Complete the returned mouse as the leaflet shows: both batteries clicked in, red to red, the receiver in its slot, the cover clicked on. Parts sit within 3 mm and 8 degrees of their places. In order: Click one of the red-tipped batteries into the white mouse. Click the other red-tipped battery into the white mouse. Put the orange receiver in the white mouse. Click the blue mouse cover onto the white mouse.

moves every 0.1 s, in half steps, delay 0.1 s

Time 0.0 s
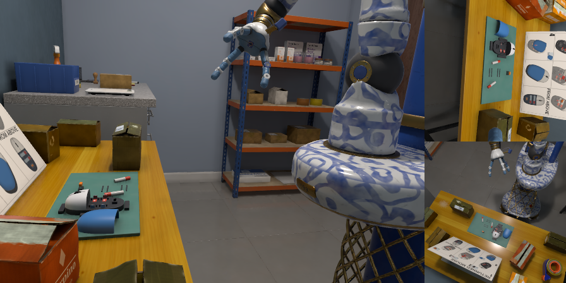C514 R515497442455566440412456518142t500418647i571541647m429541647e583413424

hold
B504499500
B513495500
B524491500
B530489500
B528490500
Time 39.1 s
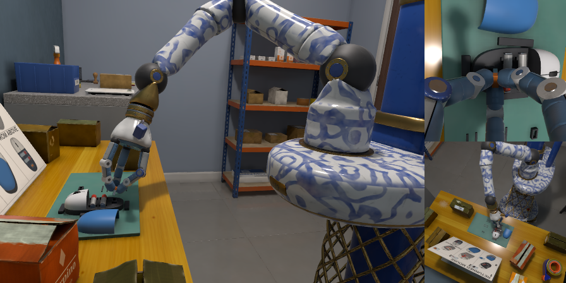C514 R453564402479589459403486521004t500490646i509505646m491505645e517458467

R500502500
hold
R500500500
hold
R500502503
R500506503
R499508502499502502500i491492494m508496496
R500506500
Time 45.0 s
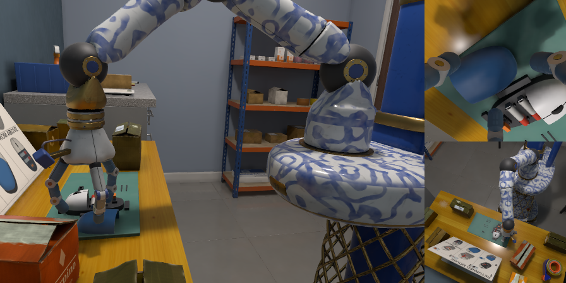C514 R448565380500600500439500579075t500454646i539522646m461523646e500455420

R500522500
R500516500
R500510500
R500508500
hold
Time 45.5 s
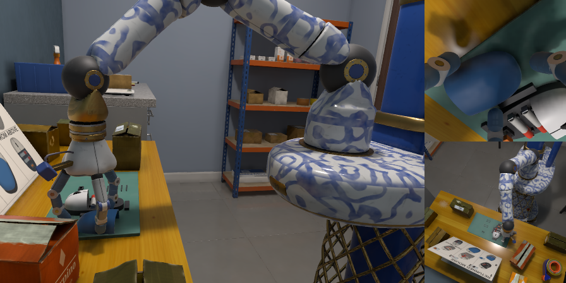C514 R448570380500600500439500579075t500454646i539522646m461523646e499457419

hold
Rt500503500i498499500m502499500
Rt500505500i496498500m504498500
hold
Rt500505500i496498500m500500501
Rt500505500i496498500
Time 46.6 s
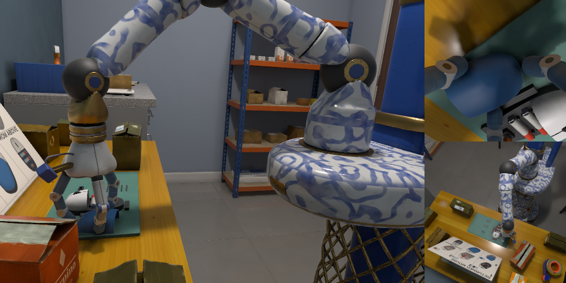C514 R448570380500600500439500579060t500463646i530517646m463521647e498457419

hold
hold
R500492500
R500484500i498499499
R500474500500496500500
R500468503500490500500m505494499
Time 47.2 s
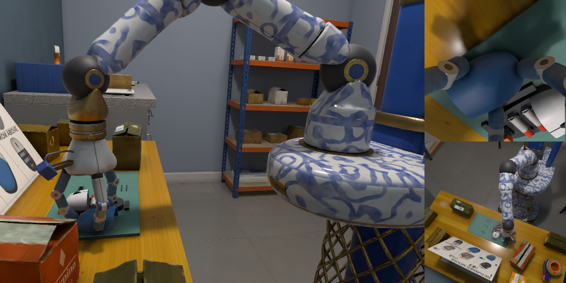C514 R448568380500600500439500579057t500463646i528516645m466522646e500455419

R501468506500474500500
R501476508500458500500e506494526
R501484513500444500500
R501488516498434499500
R504490515498430499500i499500500m505493499
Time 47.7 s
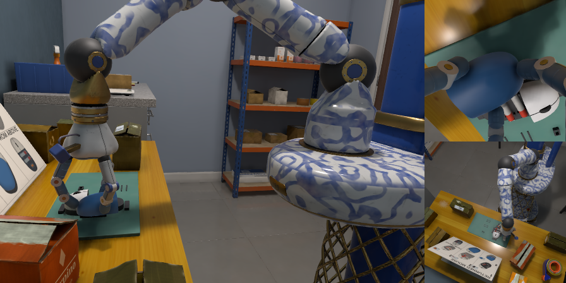C514 R448562382499600500415500553057t500463646i528516645m465521646e501453425

R503490517500428500500
R501490516500428500500e501508533
R501490516501428498500e500512534
R501492516501430498500
R504490515498430499500
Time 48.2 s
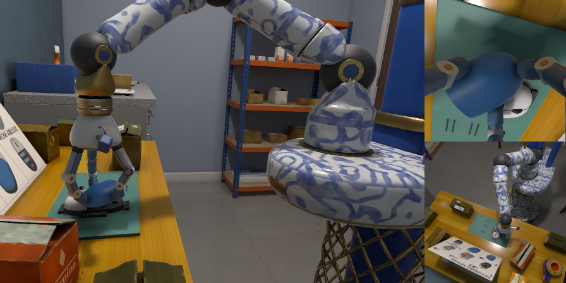C514 R449559386500600500401500489057t500463646i527516645m465521647e502455434

R504490515498428499500
R503490517500428500500
R501490516500430500500e503512531
R501490516500430500500e503514531
R503490517500428500500e504512530
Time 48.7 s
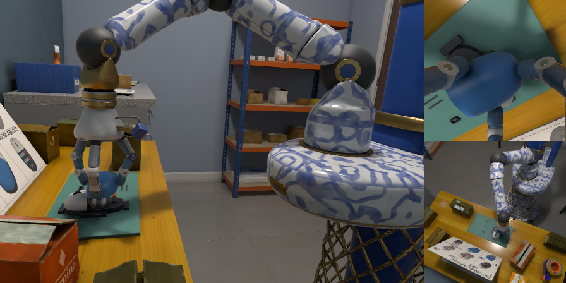C514 R450556390500600499428499431057t500463646i527516645m465521647e503457442

R502490514500428500500e504510525
R502490514500428500500e504510525
R501490516500428500500e504510525
R503490517500430500500e504510525
R503492517500430500500t500505499i500499500m505493498e506510523
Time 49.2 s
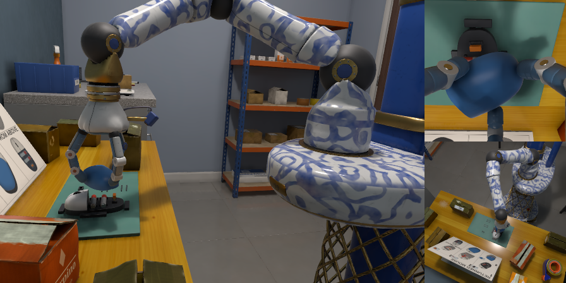C514 R450554394500600498486498401057t500463646i527516645m465520647e504459449

R503492517500428500500e506512523
R502490514500428500500e506512523
R504492515500428500500e504514522
R502496514500430500500e505514521
R501506513500442500500e501516516
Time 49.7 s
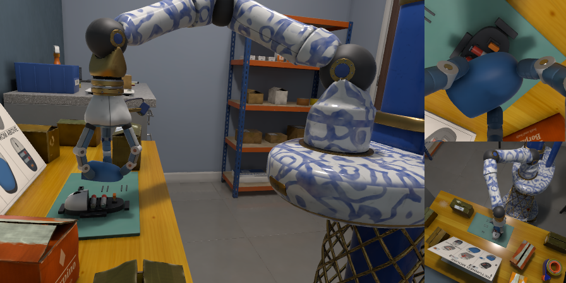C514 R451551399500600498550498414057t500463646i528516645m465520646e506462455

R502520511502454501500e498520513
R503534507502470501500
R500538503500486500500
R500532500
R500520500
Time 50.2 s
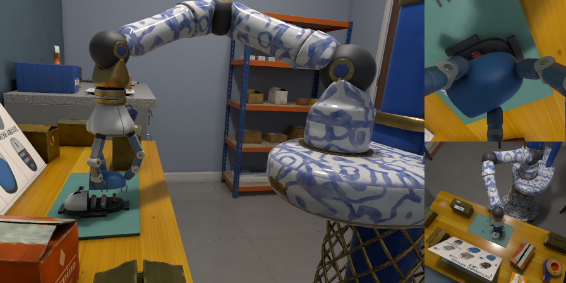C514 R451558400500600498574499432057t500463646i528516645m465520646e505467457

R500510500
hold
hold
hold
R498508499501500496500
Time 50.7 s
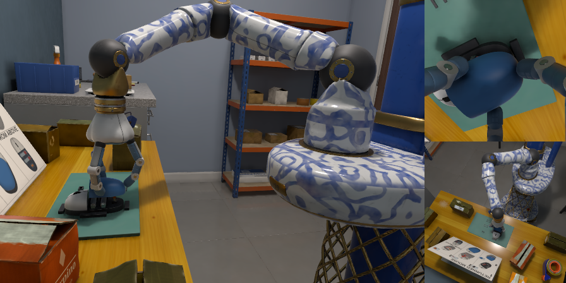C514 R451561401500600498574499432057t500463646i528516645m464520646e504468456

R496518499502500490500
R497520500501500491500
R500518500
R500512500
R498510499
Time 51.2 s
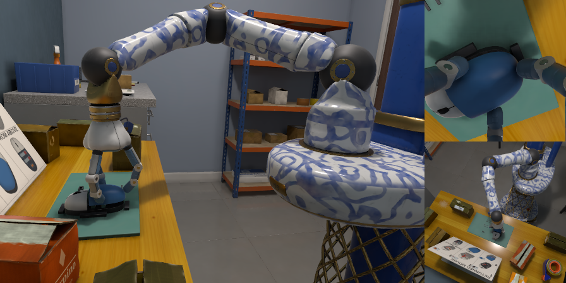C514 R451565401505600499574495432057t500463646i528516645m464520646e501472454

R498508499
R498504499
R498502499
R498502499t500504499i499500500m504495499
Rt500501500m501498500
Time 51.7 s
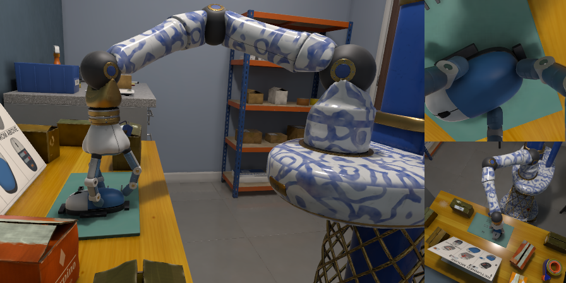C514 R450566400505600499574495432057t500463646i528515645m464520646e501473454

Rt500499500i501500500m499500500
Rt500499500i502501500m499501500
Rt500498500i503501500m498501500
Rt500497500i503502500m498501500
Rt500494500i507504500m495502500
Rt500494500i509505501
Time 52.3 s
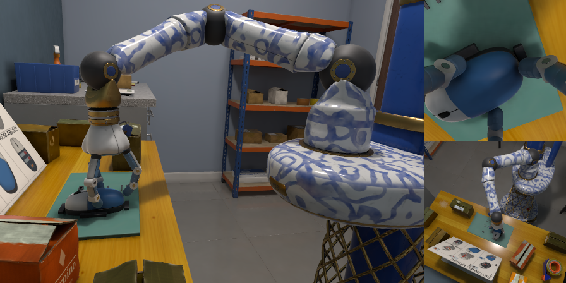C514 R450566400505600499574495432065t500459646i531517645m461522646e501473454

Ri508505501m498501500
Rm501500500
hold
hold
R510494502
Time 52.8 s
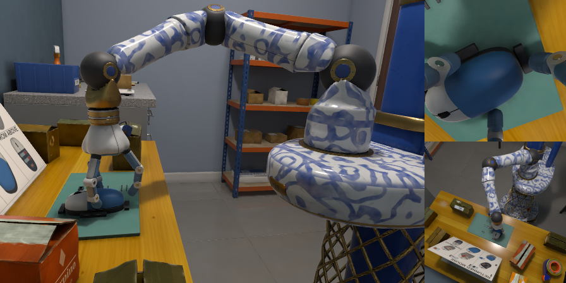C514 R450566400505600499574495432075t500455646i539522646m460523646e501473454

R519488504t500503500i498499500m502499500
R515480503t500508500i493496500m507496500
R503476500t500512500i490494500m510494500
R496478499t500512500i490494500m510494500
R496484499t500512500i490494500m510494500e500500500
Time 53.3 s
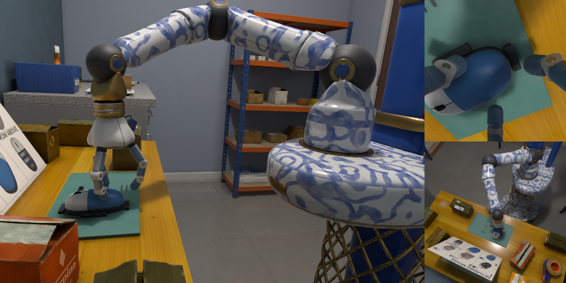C514 R452562401505600499574496432055t500465646i531517646m468518647e503469455

R496488499t500511500i490495500m510494500e499504502
R496494499t500503499i496498499m504498499
Rt500512495i484491493m516491493
R498500499t500502500i497499500m503498500
R497500498t500506499i493496498m508495498
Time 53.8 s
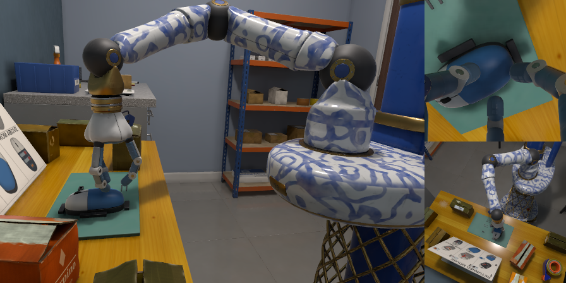C514 R451560400505600499574495432023t500479644i516509643m483510643e503470455

R497502498t500513495i484491492m516491492
R496502499t500500501i500500501m500500501
R497504500t500495503i507504504m494504504
R498506499
R498508499i507504503
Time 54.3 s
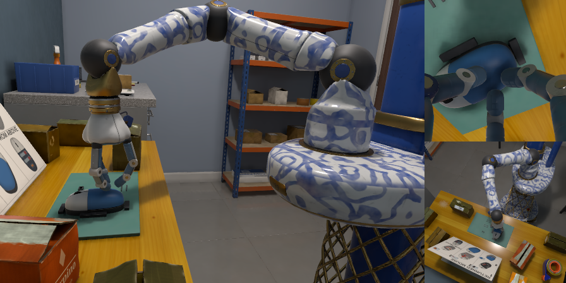C514 R451561400505600499574495432022t500480646i516509645m484510645e502470455

R500510500
R500512500
R499518502
R499522502m498500501
R500524500
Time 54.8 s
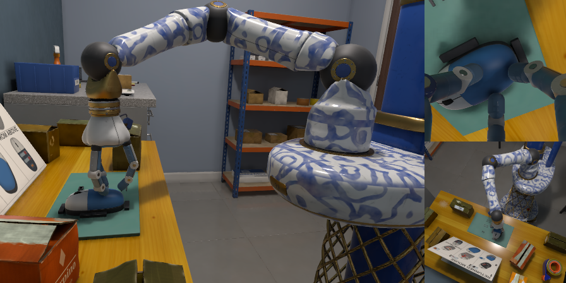C514 R450562400504600499573496432029t500478646i520512647m481513645e502471454

R500524500t500498501m497499502
hold
R500524500m496498502
Rt500497502m496498503
hold
R500522500m495498503
R500508500t500497502
R500492500m495498504
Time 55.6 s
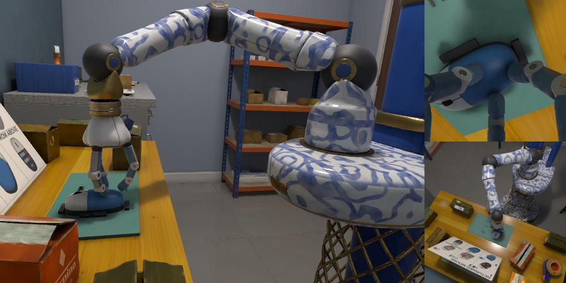C514 R450562400504600499573496432029t500477646i520512647m481512645e502471454

R499486502t500497501m494499503
R502480501t500498500i502501500m495501501
R507472500500500507500t500493499i507504500m495505498
R515464503499500519500t500489499i512507500m492508498e532460525
R531452505496500537500t500484499i515509500m488509498e561432543
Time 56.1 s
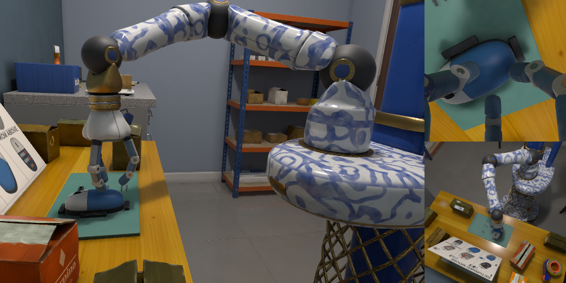C514 R451557400501600499574499432040t500471647i523513647m474513647e506465457

R544444507495500553500t500483500i517509500m485510500e588404542
R554440506493500561500i512507500m489507500e604392529
R555446505492500560500e602404515
R543462501493498544500
R527476500495498528500
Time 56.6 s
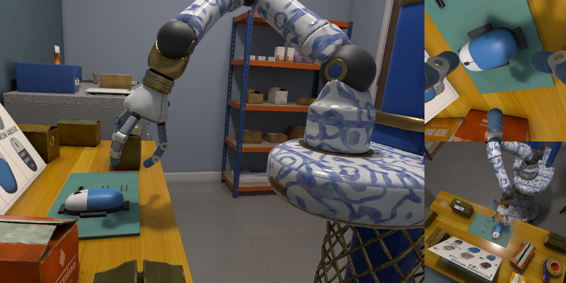C514 R462543402454589494566530431079t500453647i541524647m459524647e529442463

R510490500
hold
R500500500500500500500
hold
hold
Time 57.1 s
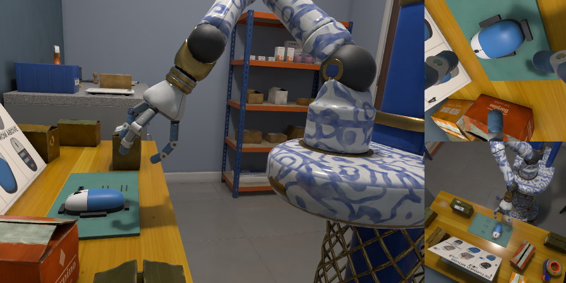C514 R464541402447584492564534431080t500452647i541524647m459524647e531441464

hold
hold
hold
hold
hold
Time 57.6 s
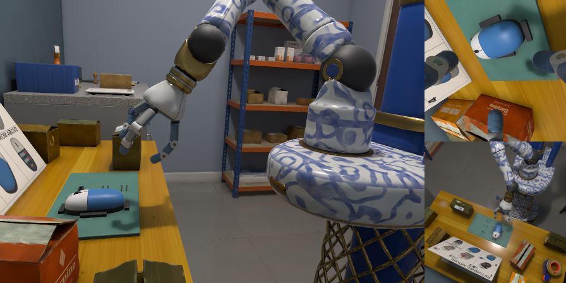C514 R464541402447585493564534431080t500452647i541524647m459524647e531441464

hold
hold
